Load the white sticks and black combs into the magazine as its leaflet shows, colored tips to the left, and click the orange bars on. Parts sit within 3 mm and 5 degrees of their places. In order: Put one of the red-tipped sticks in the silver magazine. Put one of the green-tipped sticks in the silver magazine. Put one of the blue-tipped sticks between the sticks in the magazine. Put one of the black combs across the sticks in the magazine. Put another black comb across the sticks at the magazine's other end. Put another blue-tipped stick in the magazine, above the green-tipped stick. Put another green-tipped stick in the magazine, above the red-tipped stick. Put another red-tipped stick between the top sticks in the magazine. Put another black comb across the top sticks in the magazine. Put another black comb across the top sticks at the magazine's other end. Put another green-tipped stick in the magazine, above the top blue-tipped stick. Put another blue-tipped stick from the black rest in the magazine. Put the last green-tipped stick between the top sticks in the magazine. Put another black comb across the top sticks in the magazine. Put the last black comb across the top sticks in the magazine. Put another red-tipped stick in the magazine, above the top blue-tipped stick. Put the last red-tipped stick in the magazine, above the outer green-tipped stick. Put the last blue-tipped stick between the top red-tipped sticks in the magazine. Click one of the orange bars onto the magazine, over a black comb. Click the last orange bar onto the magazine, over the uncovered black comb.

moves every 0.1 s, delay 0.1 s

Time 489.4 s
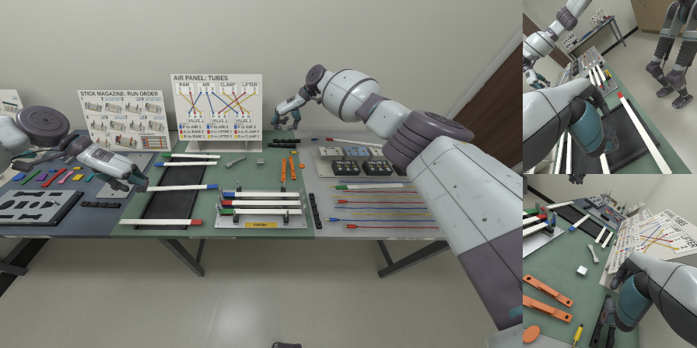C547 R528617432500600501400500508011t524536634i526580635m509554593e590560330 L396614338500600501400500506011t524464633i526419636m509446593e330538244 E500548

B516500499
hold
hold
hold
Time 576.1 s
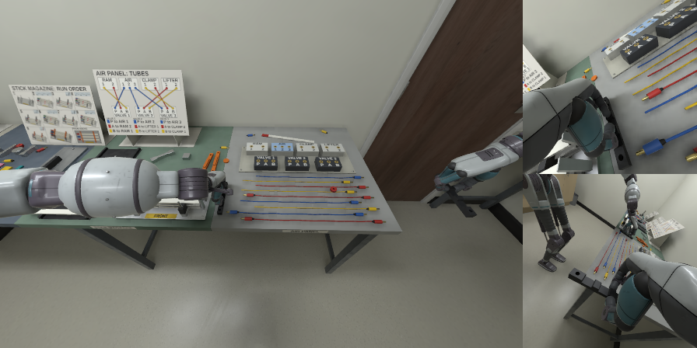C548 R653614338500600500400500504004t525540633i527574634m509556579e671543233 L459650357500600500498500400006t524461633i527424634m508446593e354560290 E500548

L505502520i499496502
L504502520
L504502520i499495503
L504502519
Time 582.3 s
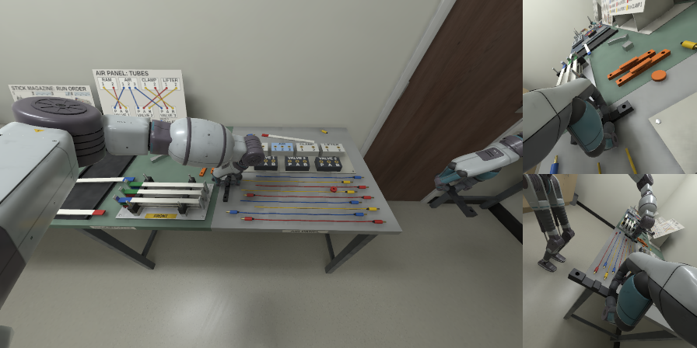C548 R653614338500600500400500504004t525540633i527574634m509556579e671543233 L463653374500600500600500497005t525460631i527423633m508446587e400551327 E500548

Lt500497500i500503500m501500496
Lt500497500i500504500m501500496
Lt500496499m500500496
Li500505500m500499497
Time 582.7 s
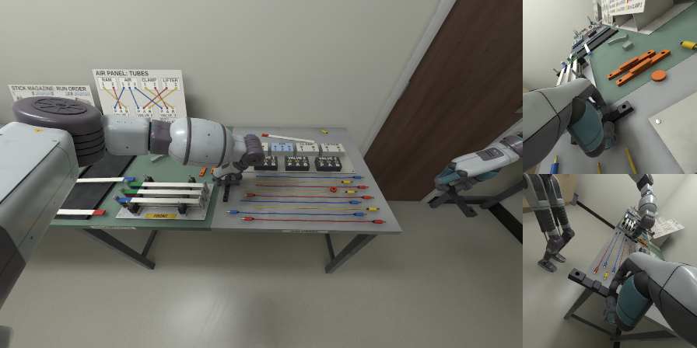C548 R653614338500600500400500504004t525540633i527574634m509556579e671543233 L463653374500600500600500497003t525459632i527424633m509446582e400551327 E500548

L501500499t501495499m500499498
L501496499i501505499m500498498
L501487499i501505499
L500475500t500494498i501506498
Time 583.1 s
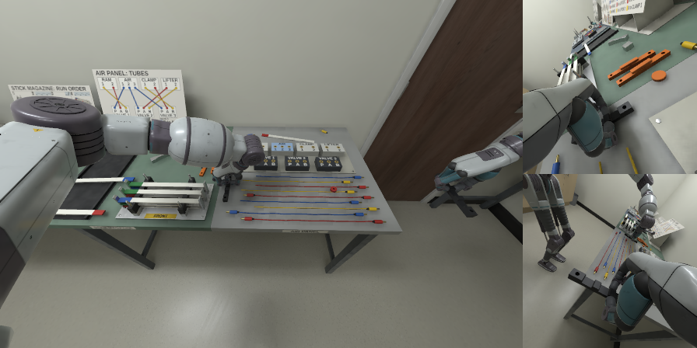C548 R653614338500600500400500504004t525540633i527574634m509556579e671543233 L463652374500600500600500497004t525459632i527425634m509444579e400551326 E500548

L500464500e494478499
L499457500e492474498
L499454500500501500500e491473497
L499456500499503500500e490475496
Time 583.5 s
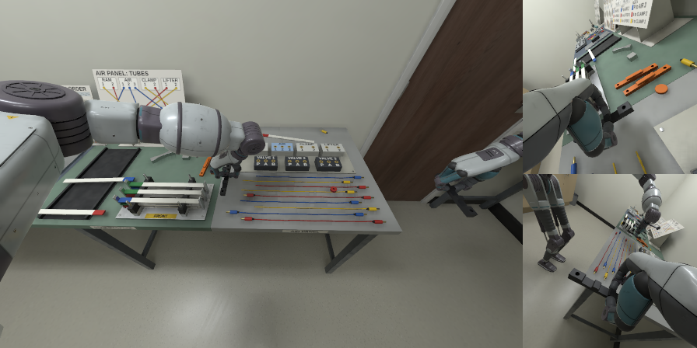C548 R653614338500600500400500504004t525540633i527574634m509556579e671543233 L463638374500600501600500497004t524458632i527425635m509444578e398544326 E500548

L497462498499509500500e488476494
L494470496499515500500e483478491
L490480493500522500500e477480487
L489487492500528500500e473482484
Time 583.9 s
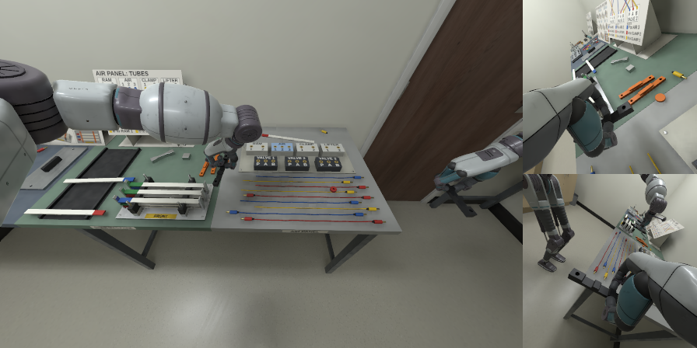C548 R653614338500600500400500504004t525540633i527574634m509556579e671543233 L462624373500600500598500482004t524458632i527425635m509444578e392534324 E500548

L487490491500531500500e468484480
L487491490500532499500e465485476
L487492490500532499500e463487473
L487492490500532499500e462489470
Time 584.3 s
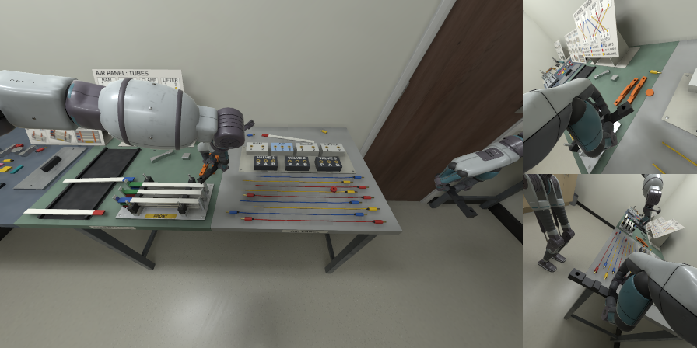C548 R653614338500600500400500504004t525540633i527574634m509556579e671543233 L457620369500600499582500443004t524458632i527425635m509444578e380527316 E500548

L487493490500532500500e462492468
L487494491501532499500e462494465
L487496491501532499500e461497462
L486499490500532499500e462501460
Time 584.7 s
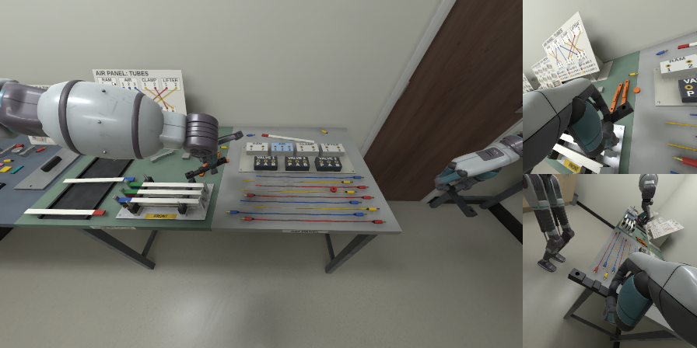C548 R653614338500600500400500504004t525540633i527574634m509556579e671542233 L452617365499600499549500413004t524458632i527425635m509444578e366523304 E500548

L486498491500532499500e462501457
L486500491500532499500e465502457
L487500491500532498500e468503457
L486501491500532498500e473504459
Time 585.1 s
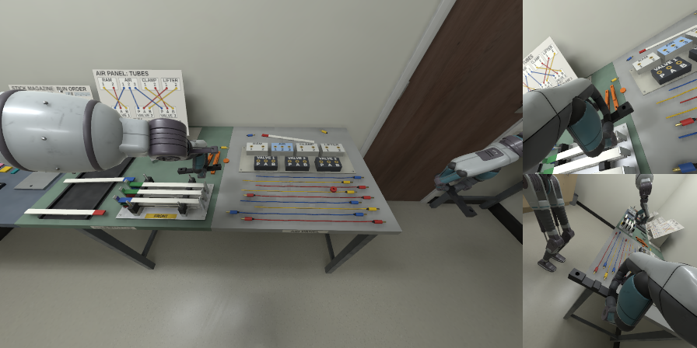C548 R653614338500600500400500504004t525540633i527574634m509556579e671543233 L447617362498600499507499400004t524458632i527425635m509444578e352523289 E500548

L486500491500532499500e473508459
L486499491500531499500e478511463
L486502491499531499500
L487498493500531498500
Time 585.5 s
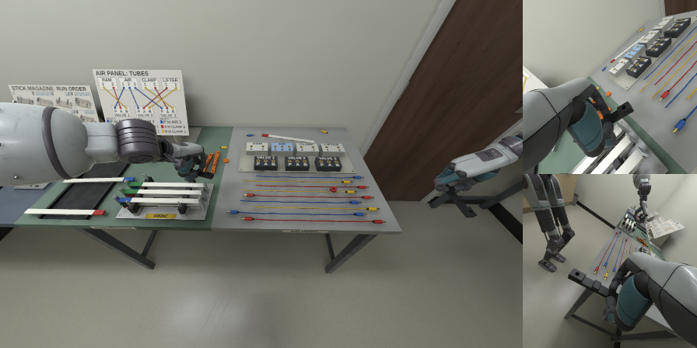C548 R653615338500600500400500504004t525540633i527574634m509556579e671543233 L441617358498600499463499407004t524458632i527425635m509444578e342526274 E500548

L487502492499529498500
L488501493499527499500t502494498i501506497
L489500494500526499500
L489500494500526499500e495514490
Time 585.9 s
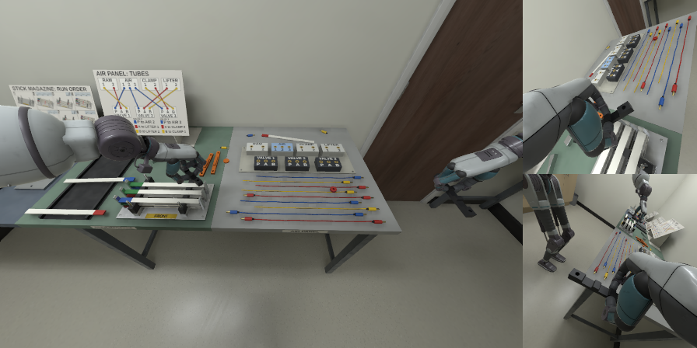C548 R653615338500600500400500504004t525540633i527574634m509556579e671543233 L437618354498600500430499429004t524458632i527425635m509444578e338527265 E500548

L488501494499527499500e496521494
L487502492498529500500
L487502491499531500500
L488500492499531500500
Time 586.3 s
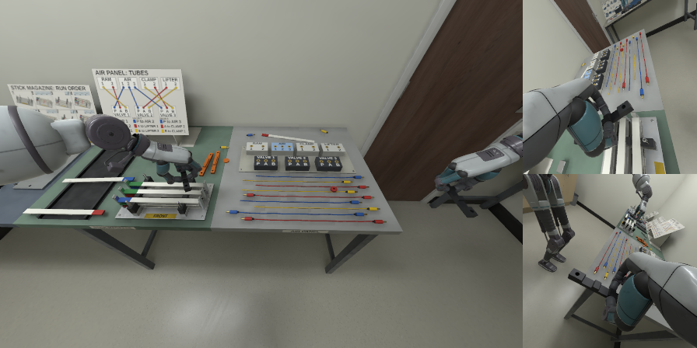C548 R653614337500600500400500504004t525540633i527574634m509556579e671543233 L432617351498600500408499461004t524459632i527425634m509444578e336531262 E500548

L489501492498529500500
L491501494498523500500
L493501496499517500500
L496501498499509500500
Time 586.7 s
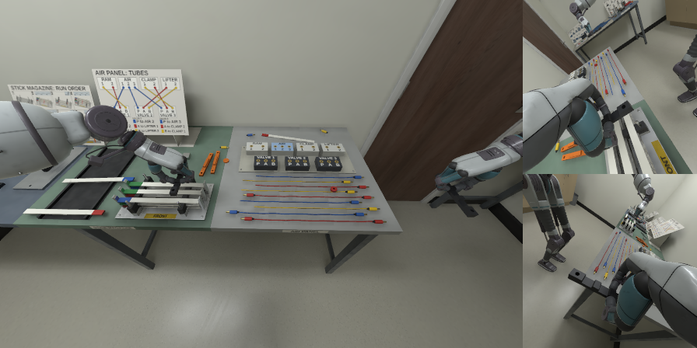C548 R653614338500600500400500504004t525540633i527574634m509556579e671543233 L428617348499600501400499497004t524459632i527425634m509444578e336534264 E500548

hold
hold
hold
hold
B500504500
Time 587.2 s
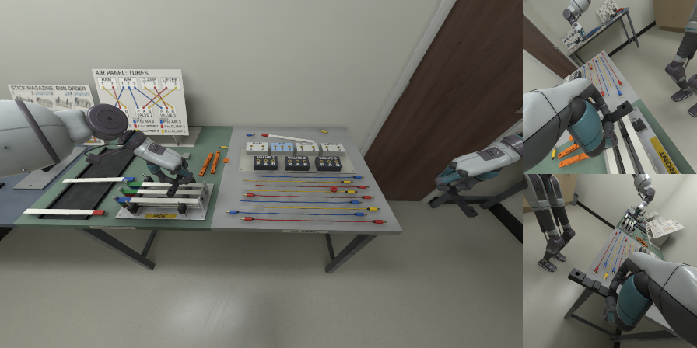C548 R653614338500600500400500504004t525540633i527574634m509556579e671543233 L427617348499600500400499502004t524459632i527425634m509444578e337534265 E500548

B500509500
B500516499
B499521499
B499527498
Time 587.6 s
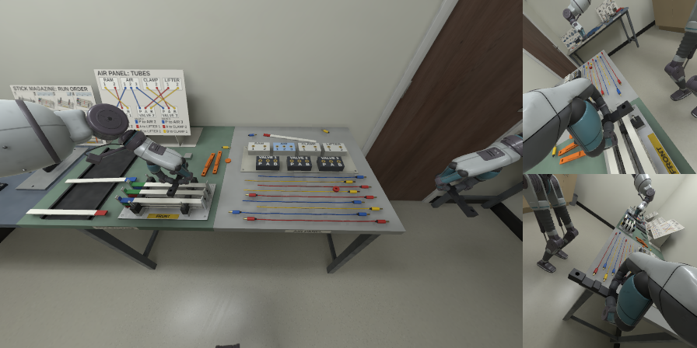C548 R653614338500600500400500504004t525540633i527574634m509556579e671543233 L427617348499600500400499502004t524459632i527425634m509444578e337534265 E500548

B499531498
B500535498
B500537498
B499538498
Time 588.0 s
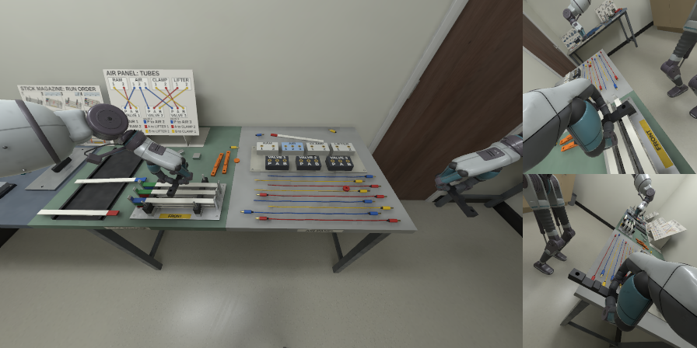C548 R653614338500600500400500504004t525540633i527574634m509556579e673543233 L427617348499600500400499502004t524459632i527425634m509444578e339534265 E500548

B499538498
B499538498
B500536498
B499533498
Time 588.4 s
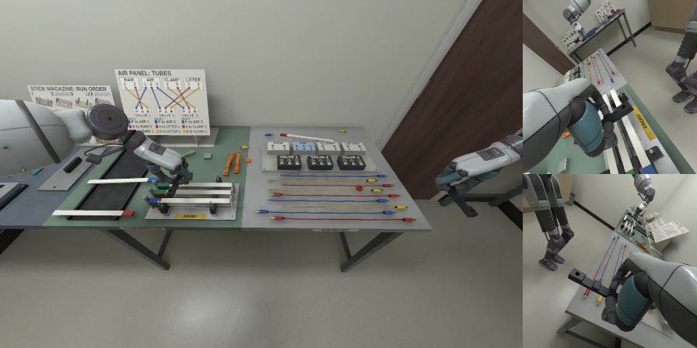C548 R653614338500600500400500504004t525540633i527574634m509556579e673543233 L427617348499600500400499502004t524459632i527425634m509444578e339534265 E500548

B499529499
B499525499
B500520499
B500514499
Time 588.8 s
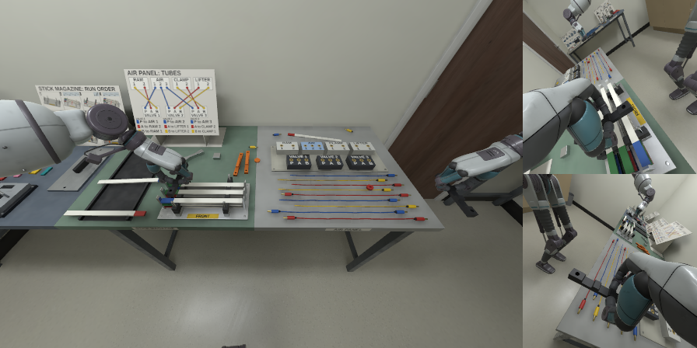C548 R654613338500600500400500504004t525540633i527574634m509556579e673543233 L427617348499600500400499502004t524459632i527425634m509444578e339534265 E500548

B500507499
L502500500
hold
hold
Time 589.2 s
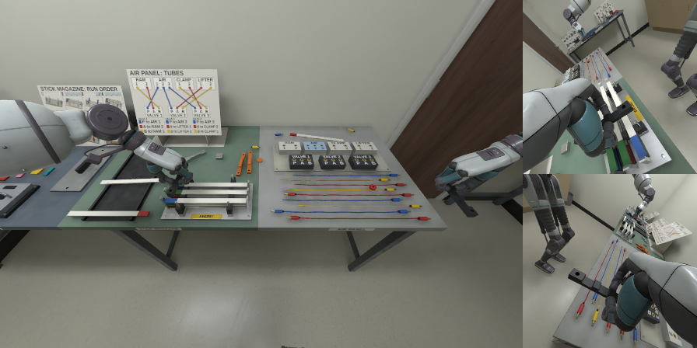C548 R654614338500600500400500504004t525540633i527574634m509556579e672543233 L428618348499600500400499502004t524459632i527425634m509444578e337534265 E500548

hold
hold
hold
hold
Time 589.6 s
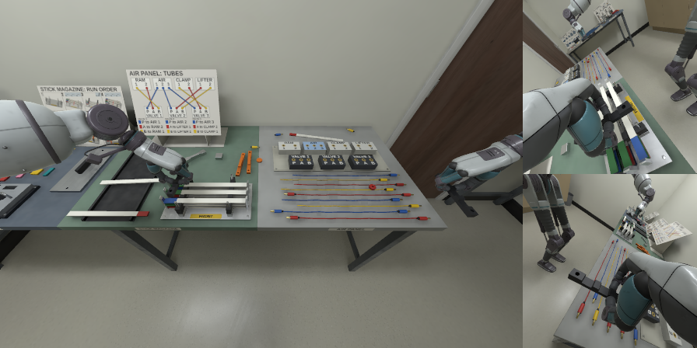C548 R653614338500600500400500504004t525540633i527574634m509556579e671543233 L428617348499600500400499502004t524459632i527425634m509444578e337534265 E500548

hold
L500501500
L497507500
L495515500
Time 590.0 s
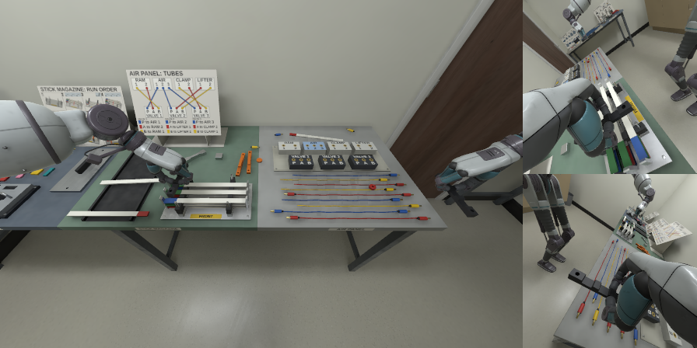C548 R653614338500600500400500504004t525540633i527574634m509556579e671543233 L427618348499600500400499502004t524459632i527425634m509444578e337534265 E500548

L493519500
L494519500
L496511501
L499505500
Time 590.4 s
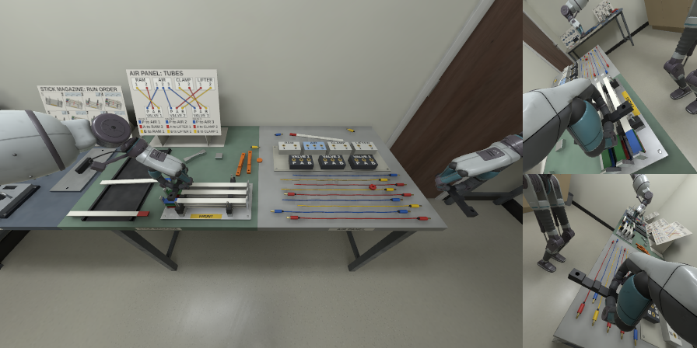C548 R653614338500600500400500504004t525540633i527574634m509556579e671543233 L425625348499600500400499502004t524459632i527425634m509444578e337537265 E500548

L500500500500500500500
hold
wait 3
L500501500501500499500
L500502500502500499500
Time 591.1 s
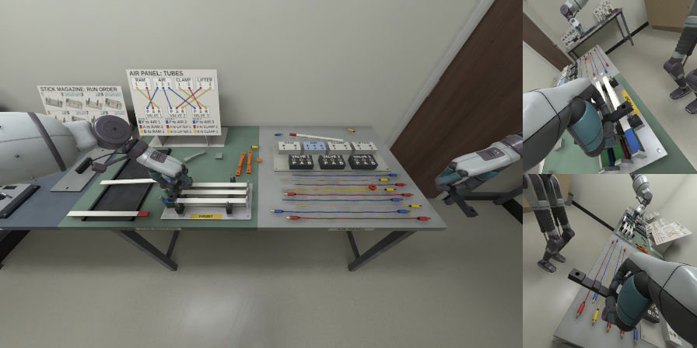C548 R653614338500600500400500504004t525540633i527574634m509556579e671543233 L425625348499600500400499502004t524459632i527425634m509444578e337537265 E500548

L499504501504499498500
L499505501504499498500
L498507500504499498500
L499507500503500498500
